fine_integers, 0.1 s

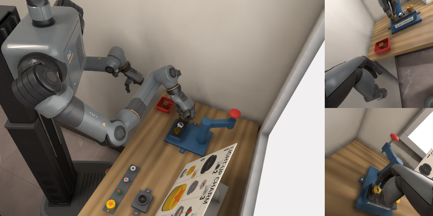R 555 34 85, 1 0 -100, 79 -62 1, 23, tips 16 27 123, 25 67 124, 6 66 124, -13 42 57. L 314 237 43, -10 -1 -99, -99 -5 11, 40, tips 17 -18 123, 26 -75 124, 6 -75 125, -13 -40 67. Base. Camera 385 -759 932, 6 70 -71, 100 -2 6
55474,3375,8498,28192,13758,107,2277,1561,2681,12320,2532,6661,12387,560,6555,12379,-1349,4230,5711,31384,23719,4341,22178,-21073,-1046,4041,1658,-1824,12338,2613,-7529,12431,560,-7502,12471,-1310,-4018,6670,0,0,0

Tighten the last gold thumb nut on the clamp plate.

55417,3262,8587,24128,20075,119,3181,1661,2281,12321,2623,7082,12443,560,7155,12379,-1349,4130,6211,31365,23650,4372,22187,-21079,-1053,4068,1667,-1814,12340,2591,-7499,12432,560,-7497,12475,-1322,-4043,6592,-5,-3,-2
